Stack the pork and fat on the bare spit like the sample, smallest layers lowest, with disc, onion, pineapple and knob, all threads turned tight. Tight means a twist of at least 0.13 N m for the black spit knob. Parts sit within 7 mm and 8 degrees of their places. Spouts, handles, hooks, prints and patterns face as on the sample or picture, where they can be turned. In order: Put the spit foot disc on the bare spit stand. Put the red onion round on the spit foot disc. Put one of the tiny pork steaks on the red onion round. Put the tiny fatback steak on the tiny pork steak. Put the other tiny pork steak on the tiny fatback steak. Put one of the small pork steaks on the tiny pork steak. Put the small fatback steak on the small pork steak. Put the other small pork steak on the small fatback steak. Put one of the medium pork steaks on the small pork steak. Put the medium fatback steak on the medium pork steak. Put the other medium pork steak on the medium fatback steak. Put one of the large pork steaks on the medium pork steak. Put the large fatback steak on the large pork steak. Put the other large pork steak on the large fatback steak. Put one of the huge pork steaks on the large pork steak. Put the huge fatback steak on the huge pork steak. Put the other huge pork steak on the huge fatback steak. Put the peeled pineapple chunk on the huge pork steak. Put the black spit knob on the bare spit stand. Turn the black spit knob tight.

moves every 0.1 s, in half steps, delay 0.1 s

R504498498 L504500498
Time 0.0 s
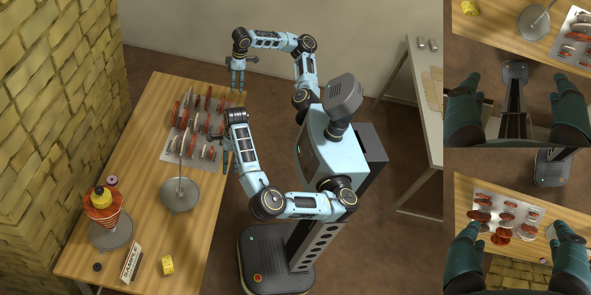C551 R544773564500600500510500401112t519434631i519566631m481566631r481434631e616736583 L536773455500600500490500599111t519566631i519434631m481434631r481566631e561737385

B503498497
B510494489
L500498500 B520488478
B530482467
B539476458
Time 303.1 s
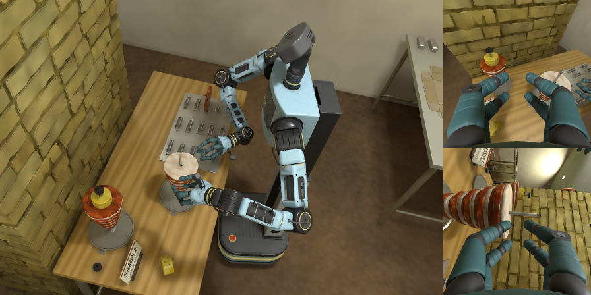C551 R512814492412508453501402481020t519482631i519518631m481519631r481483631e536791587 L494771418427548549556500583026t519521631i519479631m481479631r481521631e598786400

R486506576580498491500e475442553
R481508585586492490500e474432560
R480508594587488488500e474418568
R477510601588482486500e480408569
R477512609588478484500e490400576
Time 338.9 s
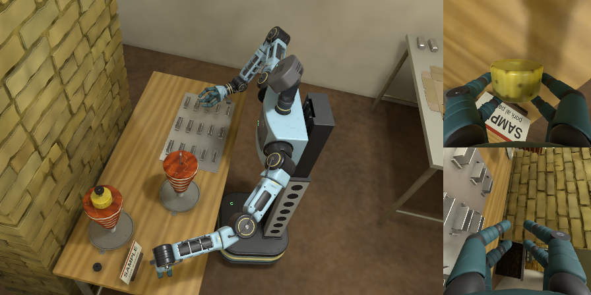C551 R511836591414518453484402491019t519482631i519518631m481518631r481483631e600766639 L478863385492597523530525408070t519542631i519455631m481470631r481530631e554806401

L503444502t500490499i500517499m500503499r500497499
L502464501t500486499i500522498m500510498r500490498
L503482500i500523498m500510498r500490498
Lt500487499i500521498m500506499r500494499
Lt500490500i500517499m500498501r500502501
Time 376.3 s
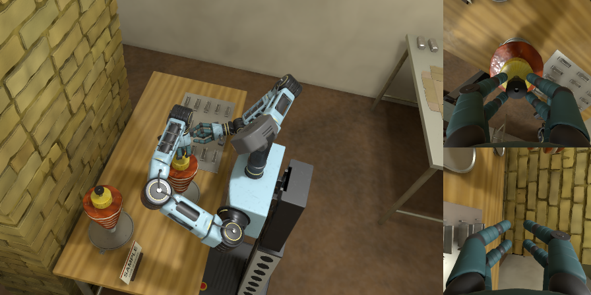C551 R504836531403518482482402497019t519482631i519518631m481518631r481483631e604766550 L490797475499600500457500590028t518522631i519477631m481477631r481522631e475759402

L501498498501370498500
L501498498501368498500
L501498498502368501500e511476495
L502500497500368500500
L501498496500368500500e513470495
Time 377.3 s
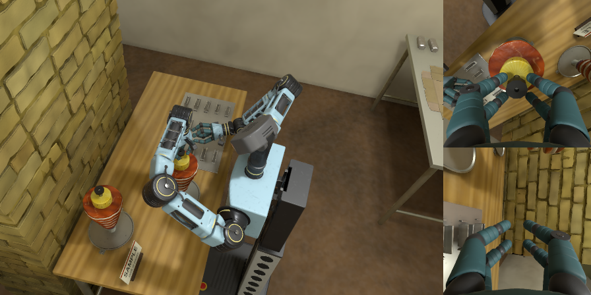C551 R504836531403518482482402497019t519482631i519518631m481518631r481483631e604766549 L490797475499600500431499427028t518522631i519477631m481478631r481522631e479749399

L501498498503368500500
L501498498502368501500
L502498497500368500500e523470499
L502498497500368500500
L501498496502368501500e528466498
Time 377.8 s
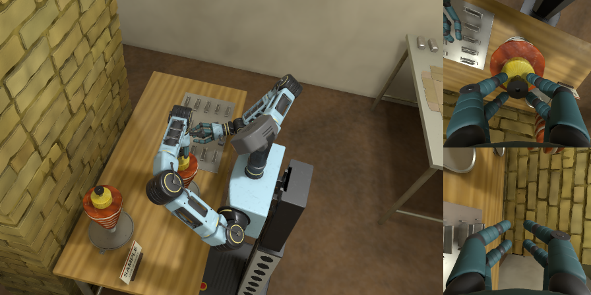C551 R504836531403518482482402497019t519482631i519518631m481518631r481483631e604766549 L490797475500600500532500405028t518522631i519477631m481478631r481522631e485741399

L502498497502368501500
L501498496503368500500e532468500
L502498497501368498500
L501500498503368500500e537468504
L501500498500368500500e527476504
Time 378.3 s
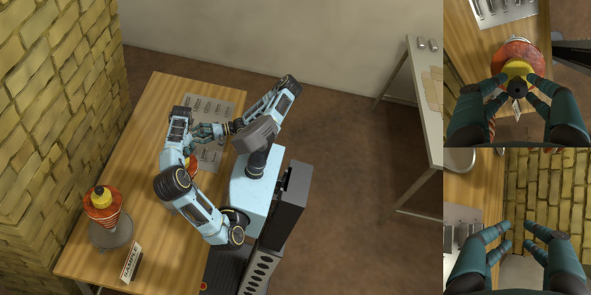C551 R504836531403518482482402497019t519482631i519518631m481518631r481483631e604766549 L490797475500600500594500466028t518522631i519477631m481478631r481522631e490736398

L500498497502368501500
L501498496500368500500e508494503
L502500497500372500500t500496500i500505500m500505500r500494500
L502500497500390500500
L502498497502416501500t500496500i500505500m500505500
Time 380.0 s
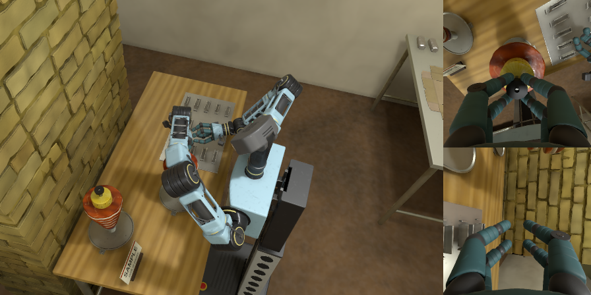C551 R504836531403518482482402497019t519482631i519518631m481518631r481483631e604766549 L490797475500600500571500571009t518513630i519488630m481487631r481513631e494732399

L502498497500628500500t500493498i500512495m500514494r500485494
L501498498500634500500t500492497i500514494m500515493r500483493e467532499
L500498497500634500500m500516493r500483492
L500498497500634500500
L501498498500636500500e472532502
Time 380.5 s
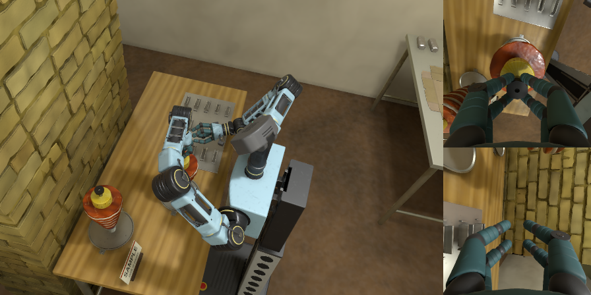C551 R504836531403518482482402497019t519482631i519518631m481518631r481483631e604766549 L490797475500600500598500481008t519512630i519488630m481487631r481513631e487739398

L500498497500636500500
L500498497500636500500e478528504
L501498498500636500500
L501498498500636500500e482528504
L500498497500636500500
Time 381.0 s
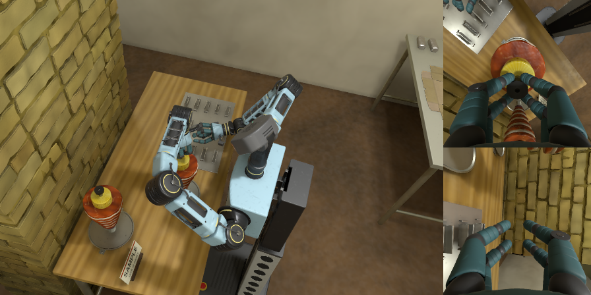C551 R504836531403518482482402497019t519482631i519518631m481518631r481483631e604766550 L490797475500600500535500406008t519512630i519488630m481488631r481513631e481746399

L500498497499634502500
L500498497499634502500e485528507
L500498497500636500500
L500498497500636500500e490524507
L500498497500636500500
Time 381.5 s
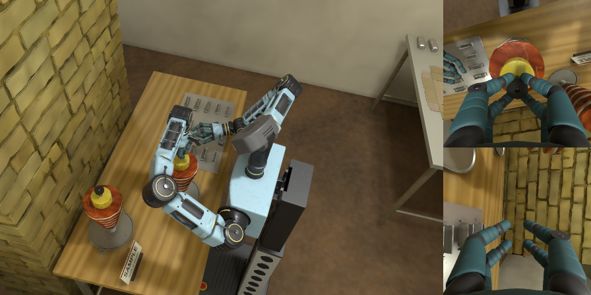C551 R504836531403518482482402497019t519482631i519518631m481518631r481483631e604766550 L490797475500600500448500415008t519512630i519488630m481488631r481513631e478751400

L501498498499632502500
L501498498499610502500e494518508
L501498498500584500500
L501498498500564500500
L501498498500556500500
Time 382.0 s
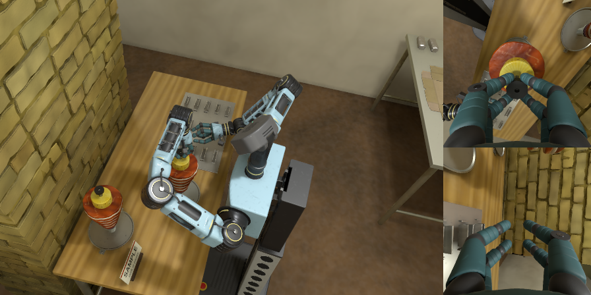C551 R504836531403518482482402497019t519482631i519518631m481518631r481483631e604766550 L490797475500600500402500481008t519512630i519488630m481487631r481512631e476756401

L501498498500554500500
L501498498502556501500
L501498498502556501500e500502503
L501498498500556500500
L501498498500554500500
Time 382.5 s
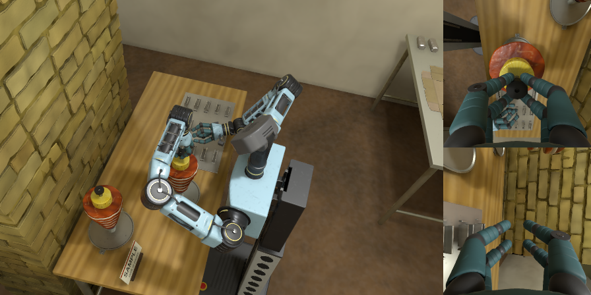C551 R504836531403518482482402497019t519482631i519518631m481518631r481483631e604766549 L490797475500600500404500527008t519512630i519488630m481487631r481512631e476758401

L501498498500554500500
L501498498500554500500
L501498498502556501500
L501498498500556500500
L501498498500556500500e500502503
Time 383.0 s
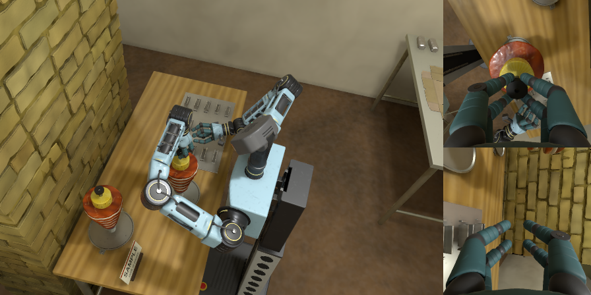C551 R504836531403518482482402497019t519482631i519518631m481518631r481483631e604766549 L490797475500600500420500560008t519512630i519488630m481487631r481512631e475760402

L501498498499554502500
L501498498502554501500e503490500
L501498498502554501500e504486498
L501498498500556500500m501515494r501483493
L501498498500556500500m501515494r501483493
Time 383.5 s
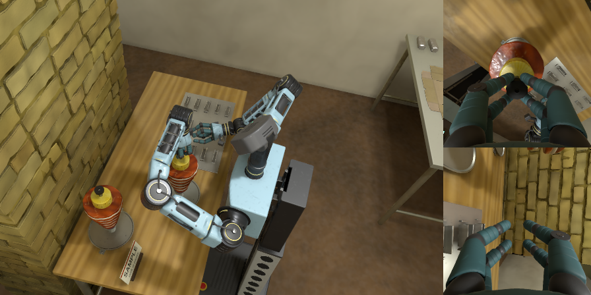C551 R504836531403518482482402497019t519482631i519518631m481518631r481483631e604766549 L490797475500600500451500587008t519512630i519488630m481487631r481512631e475760402

L501498498500552500500i501515494m501515494r501483493
L501498498500536500500
Li501515493m501516493r501483492
Lt499494498i501512495m501513495r501486494
Li501514494m501515494r501484493
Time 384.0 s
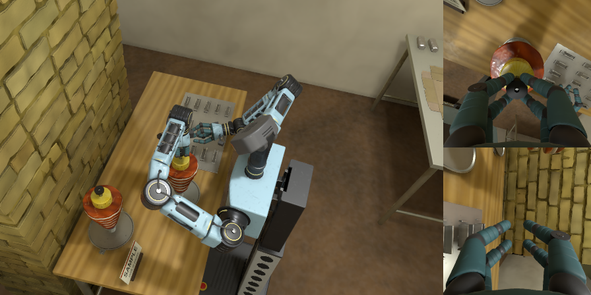C551 R504836531403518482482402497019t519482631i519518631m481518631r481483631e604766549 L490797475500600500478500598008t519512630i519488631m481487631r481512631e475761402

Lt500493497i501515493m501516493r501483492
Lt500494498i501511495m501512495r501487495
Lt500498499i500504498m500504498r500496498
Lt500501500i500499500m500499500r500501500
Lt500503500i500497500m500497500r500503500
Lt500505500i500495500m500496500r500505500
Lt500510501i500491500m500492500r500510500
Lt500507501i500490500m500491500
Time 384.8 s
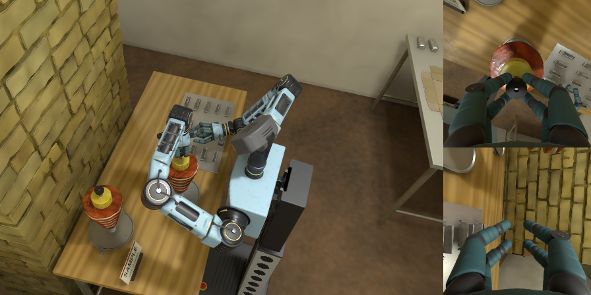C551 R504836531403518482482402497019t519482631i519518631m481518631r481483631e604766549 L490797475500600500478500598017t519517630i519483631m481483631r481516631e475761402

Li500495500m500495500r500505500
Lm500499500
hold
L501500496500498500500i500501500
L501500496502482501500e502490497
L502498497502458501500
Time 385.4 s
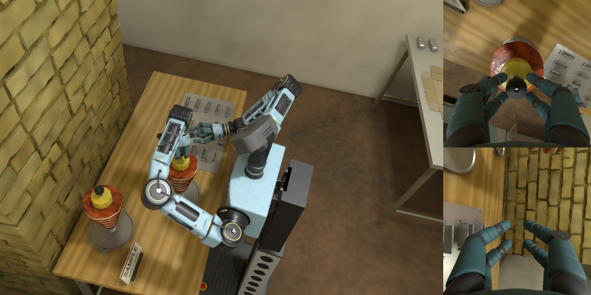C551 R504836531403518482482402497019t519482631i519518631m481518631r481483631e604766549 L490797475500600500477500597029t519522631i519477631m481477631r481523631e475761402

L502498497502426501500
L502498497500400500500
L502500497501384498500e507480497
L501498498501380498500
L501498496501378498500
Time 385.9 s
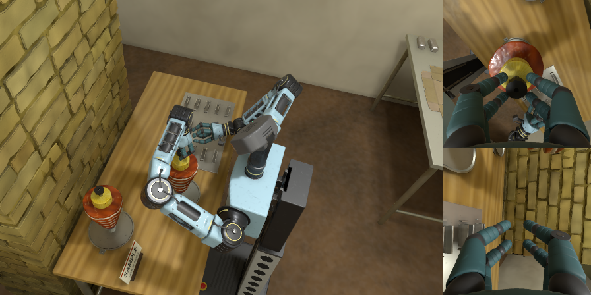C551 R504836531403518482482402497019t519482631i519518631m481518631r481483631e604766549 L490797475499600500424499565028t519522631i519478631m481477631r481523631e476758401

L501498496500378500500e510476497
L502500497500376500500
L501500498500376500500t500495500i500505500m500506500r500494500
L502500497500376500500e512476496
L502498497500384500500t500495500m500506500r500494500
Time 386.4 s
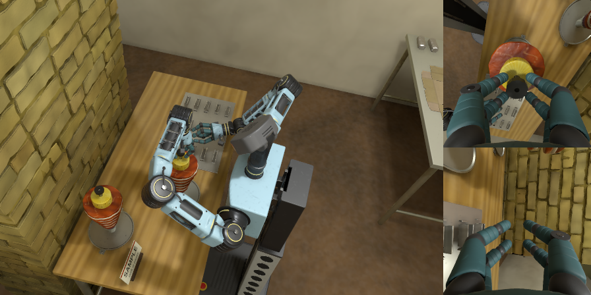C551 R504836531403518482482402497019t519482631i519518631m481518631r481483631e604766549 L490797475499600500402499479024t519520631i519480631m481480631r481520631e478753400

L502498497500418500500t500495500i500505500m500506500r500494500
Lt500495500i500505500m500506500r500494500
Lt500500499m500501500r500494500
Lt500501499i500505500r500493499
Li500506500r500493499
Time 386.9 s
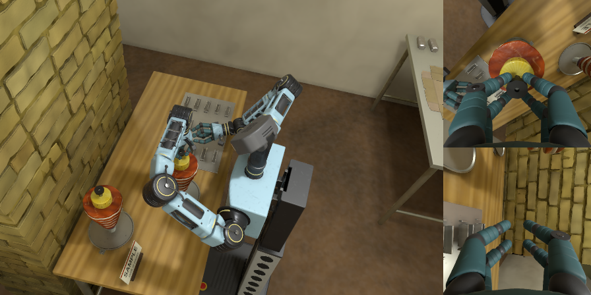C551 R504836531403518482482402497019t519482631i519518631m481518631r481483631e604766549 L490797475500600499421499438016t519516631i519484631m481484632r481514632e479750400

Lr500492499
Li500507499r500492499
L500500497502504501500i500508499r500491498
L500500497502522501500i500508499
L501500498500540500500i500509498r500492498e497506500
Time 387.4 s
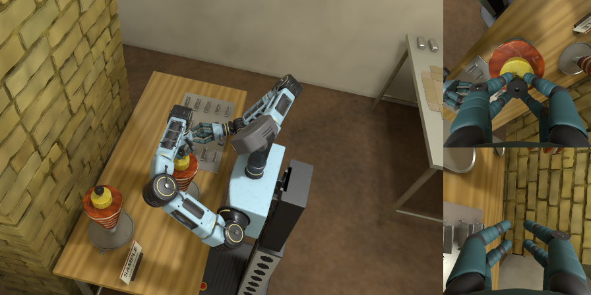C551 R504836531403518482482402497019t519482631i519518631m481518631r481483631e604766549 L490797475499600500419499441014t519517631i519486633m481484632r481512633e479750400

L501500498500552500500t500498499i500508496m500506498r500491496
L501502498500556500500t500494498i500514493m500512495r500485493
L500502497500554500500t500491497i500520491m500517493r500479490
L500500497500554500500t500491497i500521491m500517493r500478490
L501500498500554500500i500520491r500479490e498508503
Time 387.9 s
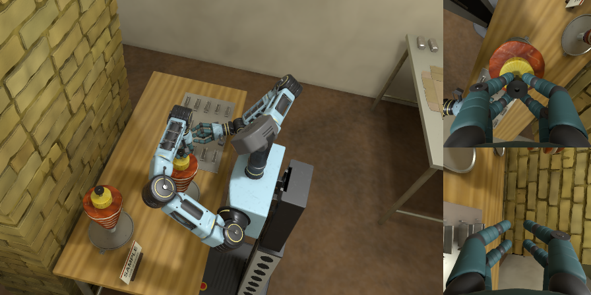C551 R504836531403518482482402497019t519482631i519518631m481518631r481483631e604766549 L490797475500600500404500473010t519514630i519488632m481487630r481510632e478752400

L501500498500554500500t500492497i500521491
L500498497500552500500
L500498497500552500500
L500500497500552500500t499494498i500518492m500512495r500481491
L501500496502552501500t499493498i500520491m500514494r500480491
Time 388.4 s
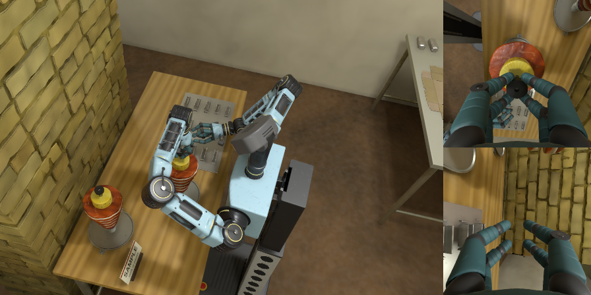C551 R504836531403518482482402497019t519482631i519518631m481518631r481483631e604766549 L490797475500600500401500517009t519513630i519488632m481488630r481510632e477755401

L500500497502552501500t499493497i500521490m500515493r500479489e498506503
L500500497500554500500t500494498i500519492m500513495r500481491
L501500498500554500500t500495498i500517492m500511495r500483492
L501500498500554500500t500494498i500519492m500513495r500481492
L500498497500552500500t500495498i500517492m500512495r500483492
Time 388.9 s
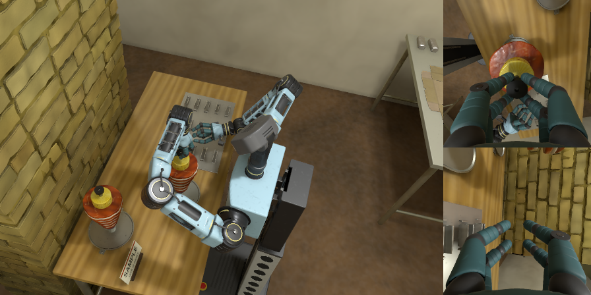C551 R504836531403518482482402497019t519482631i519518631m481518631r481483631e604766549 L490797475500600500416500554009t519513630i519488632m481488631r481510632e476757401

L500498497500552500500t500494498i500519492m500513495r500481492e499504502
L500500497499552502500t499493497i500520490m500515493r500479490
L500500497502552501500i500521490m500516493
L500500497502552501500
L500498497500552500500t500493497
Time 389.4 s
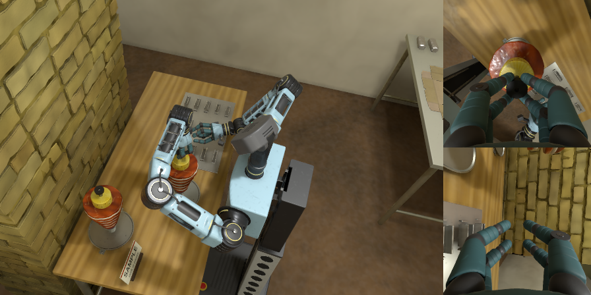C551 R504836531403518482482402497019t519482631i519518631m481518631r481483631e604766549 L490797475500600500440500580009t519513630i519488632m481488631r481510633e476758402

L500498497500554500500
L500500497500554500500
L500500497500554500500e499504502
L500498497500552500500
L500498497502552501500
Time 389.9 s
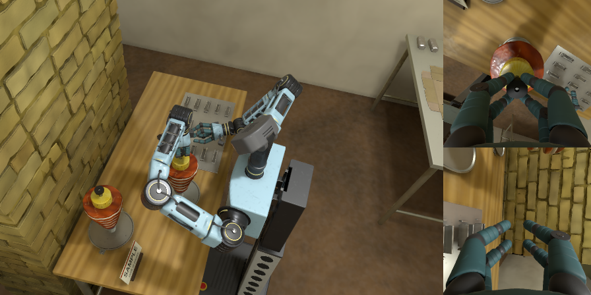C551 R504836531403518482482402497019t519482631i519518631m481518631r481483631e604766549 L490797475500600500477500597008t519513629i519488632m481488631r481510633e475760402

L500498497502550501500
L500498497502534501500
L500498497499518502500
hold
hold
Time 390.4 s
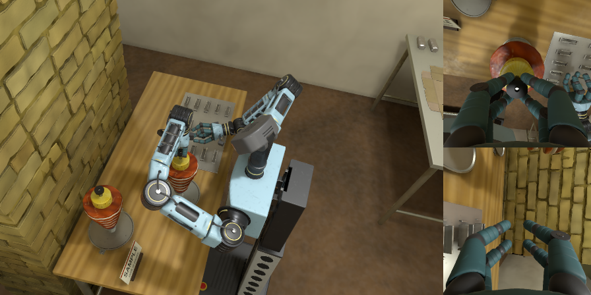C551 R504836531403518482482402497019t519482631i519518631m481518631r481483631e604766550 L490797475500600500504500600008t519513629i519488632m481488631r481510633e475762402

hold
L500500497500500500500
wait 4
Lt499496499i500516493m500511495r500484492
Lt499503501i500503497m500500499r500498497
Lt500508501i500492498m500491500r500510498
Lt500509501i500490499m500490501r500512499
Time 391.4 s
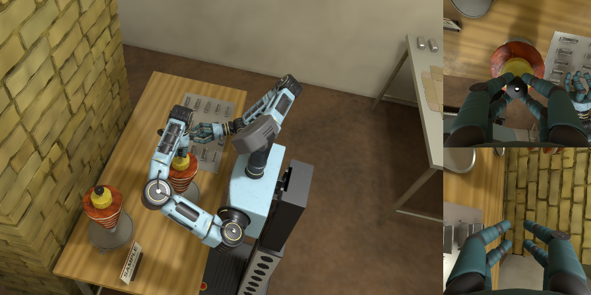C551 R504836531403518482482402497019t519482631i519518631m481518631r481483631e604766550 L490797475500600500505500600012t519515630i519487632m481486631r481512632e475762403

Lt500508501i500490500m500490501r500512499
L501498496t500504501i500492500m500491501r500509500
Lt500501500i500497500m500497500r500503500
L505498496500498500500t500499500i500501500r500499500
L504498498500484500500i500501500m500502500
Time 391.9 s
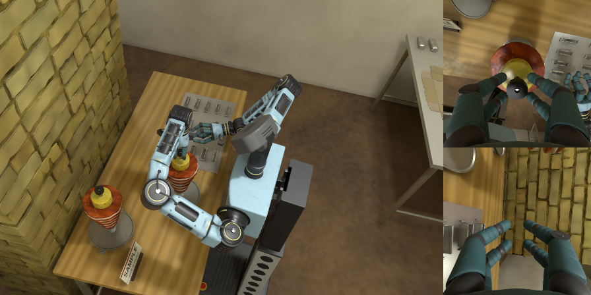C551 R504836531403518482482402497019t519482631i519518631m481518631r481483631e604766550 L490797475500600500504500600031t519523631i519476631m481476631r481524631e475761402

L501498498502464501500i500501500r500499500
L500500497502434501500m500501500
L500500497502410501500e503486495
L502500497501394498500
L502498497501386498500
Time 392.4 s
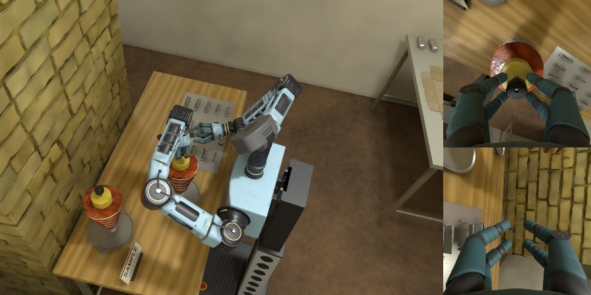C551 R504836531403518482482402497019t519482631i519518631m481518631r481483631e604766550 L490797475499600500464500593029t519522631i519477631m481477631r481523631e475760402

L502498497501384498500e507480497
L501498498500384500500
L501498498500384500500
L502500497500384500500t500496500i500503500m500504500r500497500e508478496
L501498496500384500500t500495500i500505500m500505500r500495500
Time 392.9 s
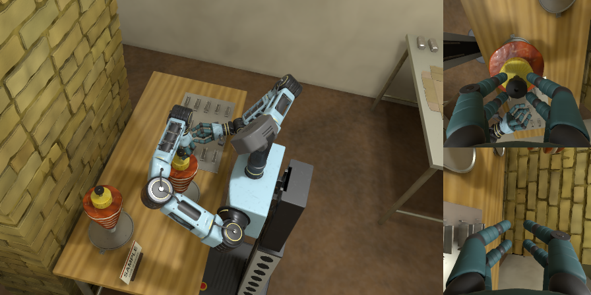C551 R504836531403518482482402497019t519482631i519518631m481518631r481483631e604766550 L490797475500600500406500534029t519522631i519477631m481477631r481523631e476756401

L501498496500388500500t500495500m500505500
L502498497502416501500t500495500i500505500m500505500r500495500
Lt500495500i500505500m500505500r500495500
L501500498500484500500t500495500i500505500m500505500r500495500
Lt500494500i500505500m500505500r500495500
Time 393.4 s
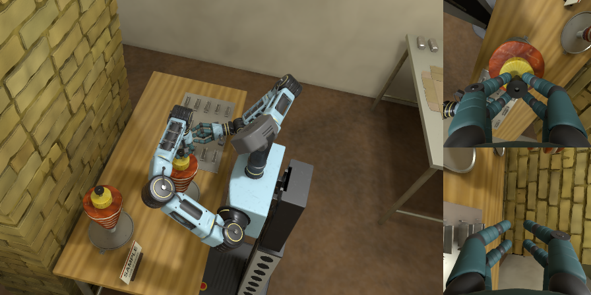C551 R504836531403518482482402497019t519482631i519518631m481518631r481483631e604766550 L490797475499600500404499472014t519515631i519484631m481485631r481516631e477753400

Lt500500499i500500499m500506500r500495500
Lt500497499i500504499m500504499r500497499
Lt500493497i500510496m500509496r500492496
Lt500490496i500513495m500512494r500489495
L501498496500516500500m500511495
L502498497500538500500e500502500
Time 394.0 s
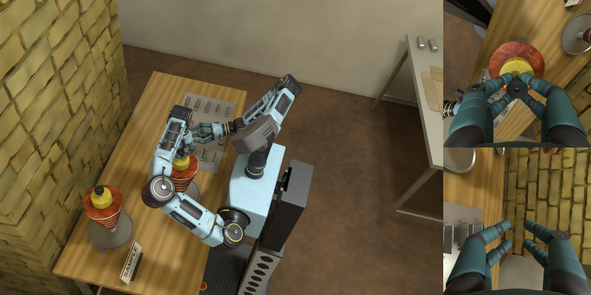C551 R504836531403518482482402497019t519482631i519518631m481518631r481483631e604766550 L490797475500600500404500472010t519512631i519486631m481488631r481513631e477753400

L502498497500552500500
L502498497502556501500t499493498
L502498497502554501500
L501498496500552500500
L500498497500552500500
